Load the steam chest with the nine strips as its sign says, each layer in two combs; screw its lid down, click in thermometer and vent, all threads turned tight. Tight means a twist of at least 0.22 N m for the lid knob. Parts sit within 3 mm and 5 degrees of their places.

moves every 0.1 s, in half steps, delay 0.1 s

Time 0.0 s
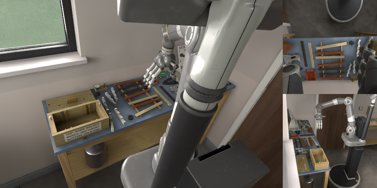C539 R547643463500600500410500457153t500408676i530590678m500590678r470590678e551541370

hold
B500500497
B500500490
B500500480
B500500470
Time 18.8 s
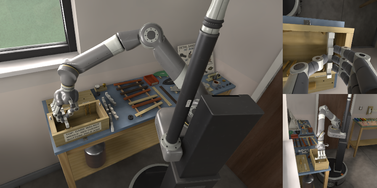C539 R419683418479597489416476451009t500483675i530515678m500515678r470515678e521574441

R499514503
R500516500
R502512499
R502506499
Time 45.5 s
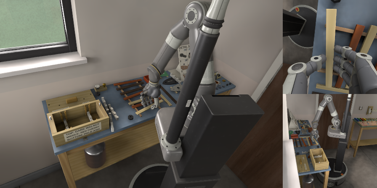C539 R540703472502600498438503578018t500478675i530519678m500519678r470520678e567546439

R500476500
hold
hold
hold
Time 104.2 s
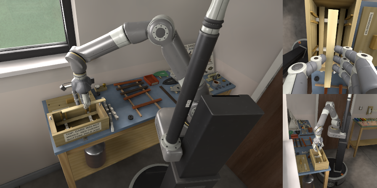C539 R440673431502600498448503585018t500478676i530519678m500518679r470518678e527561424

R478540485
R495526498
R503508501
hold
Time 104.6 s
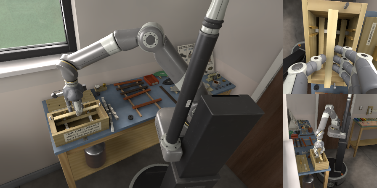C539 R433680426502600497448504585018t500478676i530519678m500518679r470518678e520567423

hold
R501518502
R500538500
R500552500
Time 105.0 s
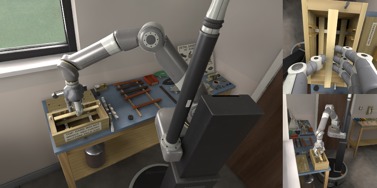C539 R433682426502600497448503585018t500478676i530519677m500518679r470518678e520567423

R500552500501500502500
R503554501
R503550501501500502500
R500540500
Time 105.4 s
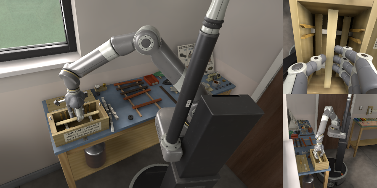C539 R434694426501600497448503585018t500478676i530519677m500518679r470518678e516571424

R500528500
R502520499
R502516499
hold
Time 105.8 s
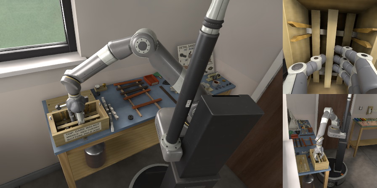C539 R434701426501600498448503585018t500478676i530519678m500518679r470518678e513574425

hold
hold
hold
Rt500506498i500497499m500496498r500497499
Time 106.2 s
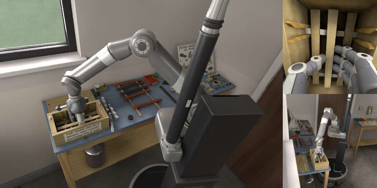C539 R434702426501600498448503585018t500478676i530519677m500518679r470518678e513575425

R500498500t500502500i500499500m500499500r500499500
R500496500t500499500i500501500m500501500r500501500
R500494500t500498500i500502500m500502500r500502500
R500494500t500497500i500503500m500503500r500503500
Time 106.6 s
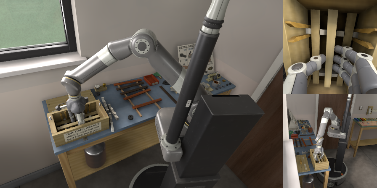C539 R433701426501600498448503585020t500476676i530520678m500520679r470519678e513575425

R500492500
R501492502t500499500i500501500m500503500r500503500
R501492502
R502496499
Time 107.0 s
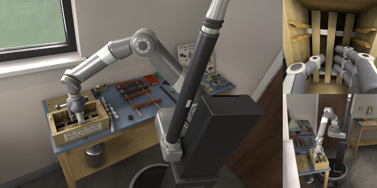C539 R433700426501600498448502585025t500474676i530522678m500522679r470522678e514574425

hold
hold
hold
R500476500
R500454500
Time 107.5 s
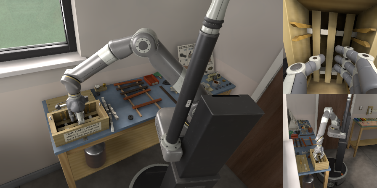C539 R434700426501600498448503585026t500474676i530522678m500523679r470523678e514574425

R500436500
R502434504500498500500
R506444515500490500500
R511458528501482502500
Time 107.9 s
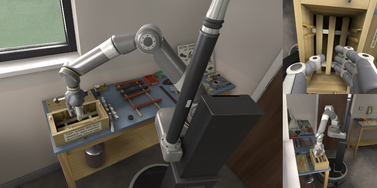C539 R434687426500600498447502585026t500474676i530522678m500523679r470523678e518568424

R516474546499474503500
R519488556499466503500
R519496560499464503500
R519498560499464503500
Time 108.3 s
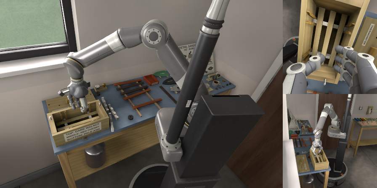C539 R437681435499600498432501573026t500474676i530522678m500523679r470523678e524565428

R521498559500462504500
R521498559500462504500
R520498558500464504500
R520498558500464504500
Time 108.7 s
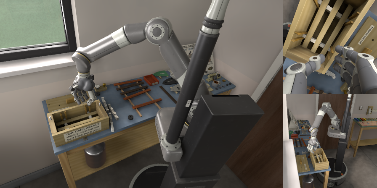C539 R441681448497600497414499551026t500474676i530522678m500523679r470523678e528564436

R521498557502464504500
R523498556502464504500
R523498551500464504500
R525498550500464504500
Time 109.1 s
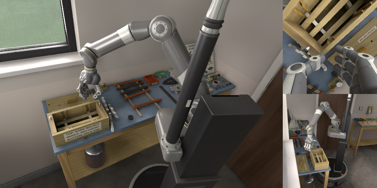C539 R446680462494600496403495522026t500474676i530522678m500523679r470523678e535564445

R527498549502462504500
R529498546503462505500
R530498538503464505500
R534498534503464505500
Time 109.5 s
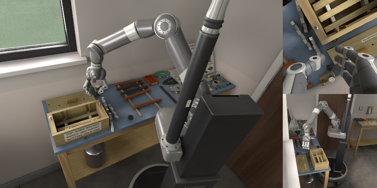C539 R451680471492600496400492496026t500474676i530522678m500523679r470523678e539563449

R538508527502464504500
R539522522502466504500
R532552517502472504500
R523576513502478504500
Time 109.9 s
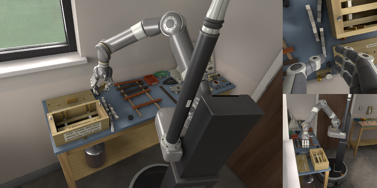C539 R459682478490599495405489470026t500474676i530522678m500523679r470523678e546562454

R513574507
R505556502
R501528497502500499500
hold
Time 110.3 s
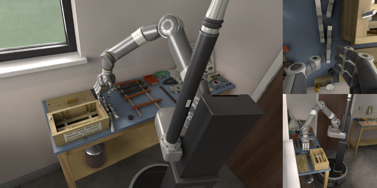C539 R462698479489599495409488460026t500474676i530522678m500523679r470523678e544568460

R501500502
hold
hold
hold
